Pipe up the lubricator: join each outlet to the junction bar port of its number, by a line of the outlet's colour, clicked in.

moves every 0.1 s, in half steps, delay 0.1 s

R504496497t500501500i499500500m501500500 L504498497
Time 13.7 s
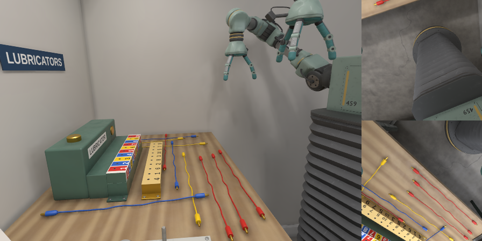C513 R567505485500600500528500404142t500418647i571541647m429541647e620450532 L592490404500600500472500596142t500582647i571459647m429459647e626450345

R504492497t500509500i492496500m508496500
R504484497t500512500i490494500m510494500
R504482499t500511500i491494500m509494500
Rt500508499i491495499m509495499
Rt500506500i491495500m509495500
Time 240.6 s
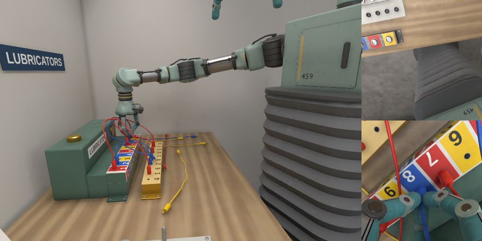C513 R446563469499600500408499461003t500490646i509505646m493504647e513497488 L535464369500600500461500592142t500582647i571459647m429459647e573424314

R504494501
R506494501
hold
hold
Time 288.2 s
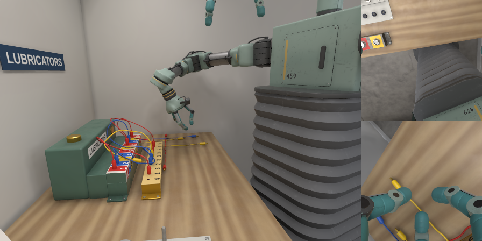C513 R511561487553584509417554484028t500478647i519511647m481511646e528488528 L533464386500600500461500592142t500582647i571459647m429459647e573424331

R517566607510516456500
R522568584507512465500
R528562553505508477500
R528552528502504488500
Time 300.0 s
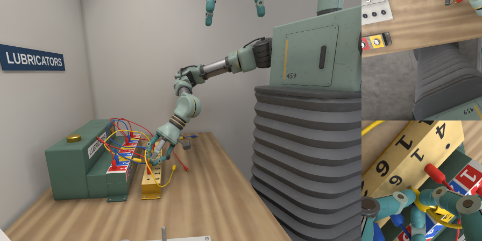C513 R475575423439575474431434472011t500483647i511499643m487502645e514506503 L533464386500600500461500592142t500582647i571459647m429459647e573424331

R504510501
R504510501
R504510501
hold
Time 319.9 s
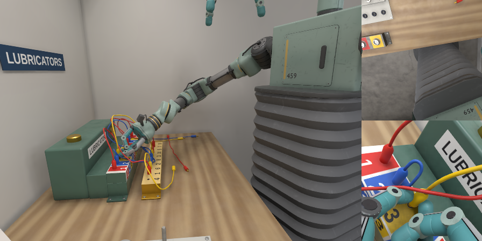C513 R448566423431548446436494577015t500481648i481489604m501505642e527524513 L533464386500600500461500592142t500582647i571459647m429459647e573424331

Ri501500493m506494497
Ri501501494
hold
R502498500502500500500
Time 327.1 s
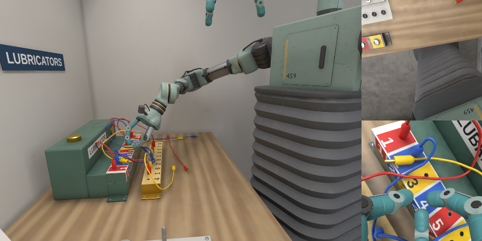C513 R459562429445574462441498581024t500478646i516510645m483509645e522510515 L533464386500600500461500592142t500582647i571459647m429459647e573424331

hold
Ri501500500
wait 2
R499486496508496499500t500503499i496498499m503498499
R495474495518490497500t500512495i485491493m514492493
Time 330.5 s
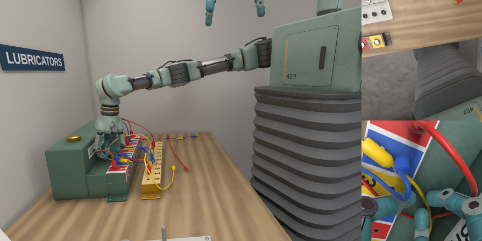C513 R438568421486599501401486507015t500483646i513507645m487508645e504501463 L533464386500600500461500592142t500582647i571459647m429459647e573424331

R502512502t500498501i503502502m497502502
Rt500491505i510506506
Rt500489505i511507506m489507506
Ri505503502
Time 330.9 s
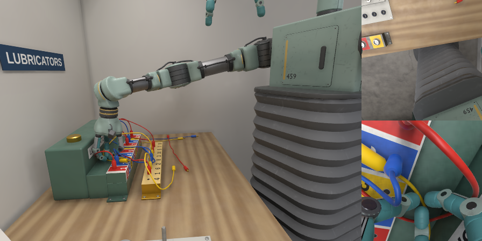C513 R438570421486599501402486511011t500488644i513507646m488507645e504501460 L533464386500600500461500592142t500582647i571459647m429459647e573424331

Rt500491503
Rt500491504m496502502
Rt500491504
Rt500490504
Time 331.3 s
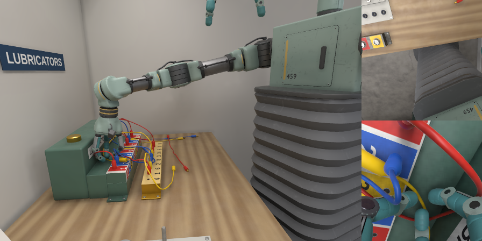C513 R437569421486599501402486511017t500486645i515509647m485509646e504501460 L533464386500600500461500592142t500582647i571459647m429459647e573424332

Rt500490504
Rt500499503i496498500m503498501
Rt500501502m504498500
Rt500502501i496497500m505497500
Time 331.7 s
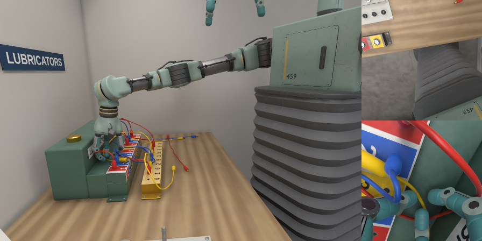C513 R438569421486599502402486511016t500486646i514508647m485509647e504501460 L533464386500600500461500592142t500582647i571459647m429459647e573424332

Rt500504501i495497500m506496500
Ri495497500m505497500
Rt500504501i495497500m506496500
Rt500505500i495497500m501499499
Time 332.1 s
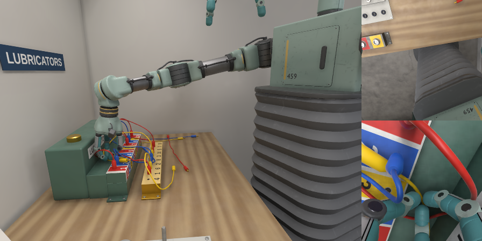C513 R438569421486599502402486511005t500490647i509505647m490506648e504501460 L534464386500600500461500592142t500582647i571459647m429459647e573424332

Rt500505500i495497500
Rt500506500i494497500
Rt500506500i494496499
Rt500503499i496497498m503498499
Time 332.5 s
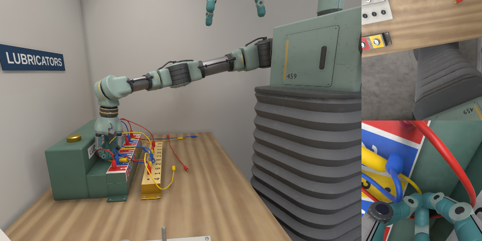C513 R438569421486599502402486511000t500495648i505504649m490506647e504501460 L534464386500600500461500592142t500582647i571459647m429459647e573424332

Rt500517490i478486484m521488487
Rt500528479i465478466m534480472
Rt500534472i459474454m538478461
hold
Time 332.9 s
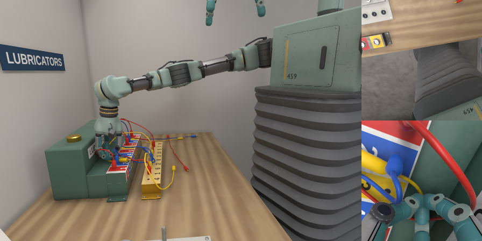C513 R438569421486599501402486511000t500496647i504505648m494504645e504501460 L533464386500600500461500592142t500582647i571459647m429459647e573424332

Rm536479462
hold
hold
R507492503t500532474i461475456m535480464
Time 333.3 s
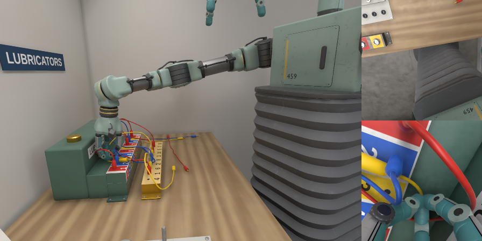C513 R438569421486599501402486511000t500496647i503505648m494503645e504501460 L533464386500600500461500592142t500582647i571459647m429459647e573424332

R508476503t500519484i474482473m524486478
R513452504t500493497i500497493m500500496
R517430504t500477500i519508498m483510501
R521412507500504498500i520510500m482511503
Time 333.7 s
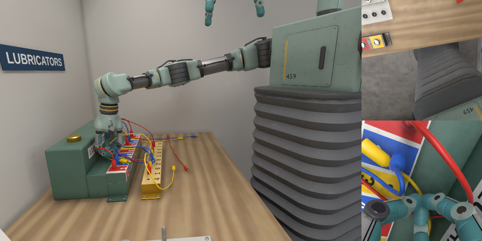C513 R439564421486599502402486511004t500488645i507504644m491504643e503498464 L533464386500600500461500592142t500582647i571459647m429459647e573424332

R524404513499506494500t500484501
R528404524501508490500t500494500
R532412538500508488500
R537432559500510486500m499501500
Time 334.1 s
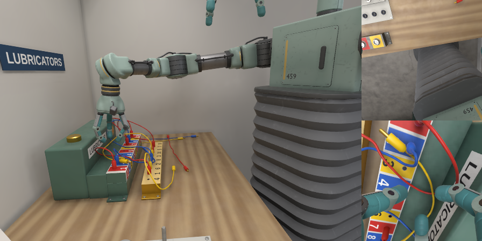C513 R443548425490600502402490515039t500472646i524514646m476513647e502491470 L533464386500600500461500592142t500582647i571459647m429459647e573424331

R539452573498510486500e504472568
R540472579498510488500e509480576
R537484573499506490500
R531490560499504492500
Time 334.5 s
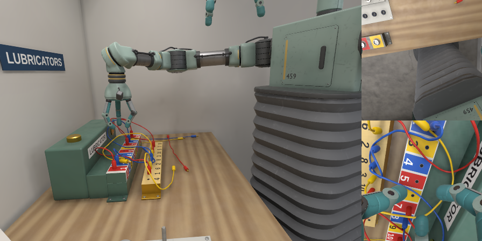C513 R449542437497600501402497520040t500472646i524514647m476514647e504486484 L533464386500600500461500592142t500582647i571459647m429459647e573424331

R525494545499504494500
R516496526
hold
hold
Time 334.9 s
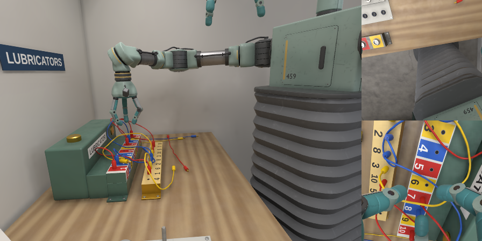C513 R452542443499600500402499522040t500472646i524514647m476514647e505486490 L533464386500600500461500592142t500582647i571459647m429459647e573424331

hold
R504496499
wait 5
R508504511
R511514523500504500500
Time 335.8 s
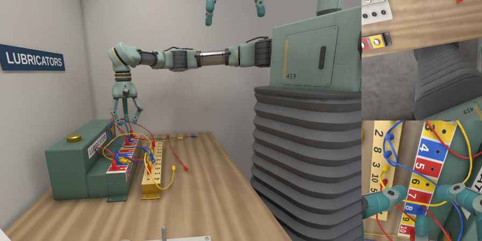C513 R452542443500600500402500522040t500472646i524514647m476514647e505486490 L533464386500600500461500592142t500582647i571459647m429459647e573424331

R516530538500506500500
R516540544500510500500
R516550542500510500500
R515558534500510500500
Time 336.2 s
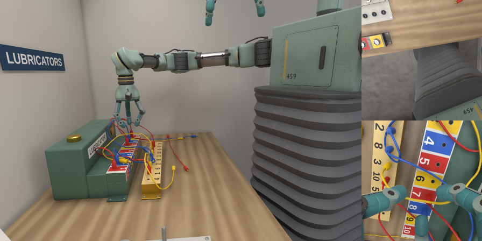C513 R454546448500600500403500524040t500472646i524514647m476514647e507488495 L533464386500600500461500592142t500582647i571459647m429459647e573424331

R511558521
R508556511500504500500
R505544503
R504532501
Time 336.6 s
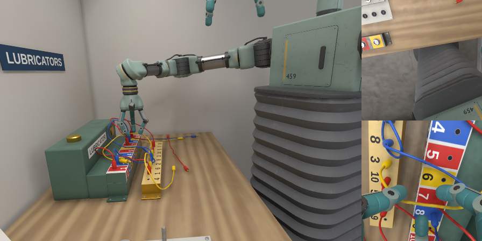C513 R456558453500600500404500529040t500472646i524514647m476514647e509494499 L533464386500600500461500592142t500582647i571459647m429459647e573424331

R504518499
hold
hold
hold
